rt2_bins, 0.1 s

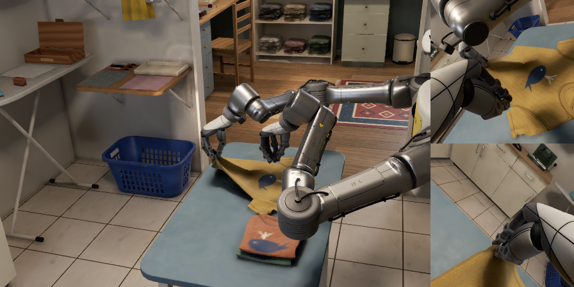R 765 29 929, 0 0 -100, 97 24 0, 0, tips 17 40 135, 26 54 136, 7 55 136, -11 51 132. L 532 95 980, 0 0 -100, -88 48 0, 0, tips 18 -49 132, 27 -58 137, 6 -49 133, -11 -55 132. Base. Camera 219 1484 1703, 32 -85 -42, -94 -32 -5

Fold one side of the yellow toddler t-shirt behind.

0 128 125 133 128 129 128 255 128 128 128 128 128 128 128 128 128 128 128 128 128 125 136 128 128 127 254 128 128 128 128 128 128 128 128 128 128 128 128 128 128 128
